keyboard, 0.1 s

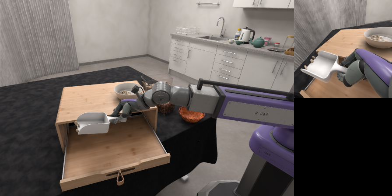R -121 410 563, -61 68 -41, -46 11 88, 12, tips 15 32 121, 24 62 123, 7 58 122, -8 29 64, -17 31 57. Camera 594, 2 47 88, 100 -4 0

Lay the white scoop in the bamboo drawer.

> a13 f17 s8 e1 l1 x12
